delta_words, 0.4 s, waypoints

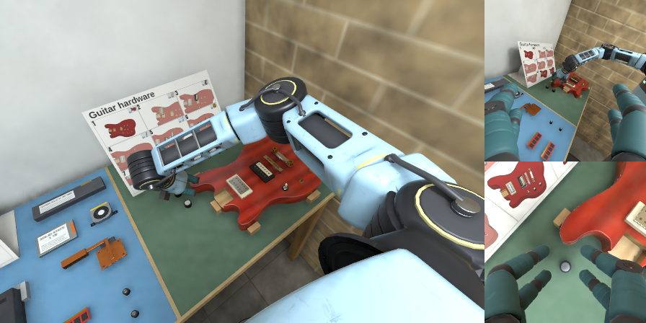R -177 563 393, 10 89 44, 98 -1 -21, 37, tips 19 -27 131, 19 26 131, -19 26 131, -19 -27 131. L -469 301 -62, 51 14 85, 82 -37 -44, 112, tips 19 66 131, 19 -66 131, -19 -66 131, -19 66 131. Base. Head -38 49. Camera 660, 0 75 66, 100 0 0

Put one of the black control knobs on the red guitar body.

R left 19 up 1 away 10 tipnear 8 ccw 31 tipright 2 close 1t500500500i500500500m500500500r500500500 L left 1 away 1 B500500500
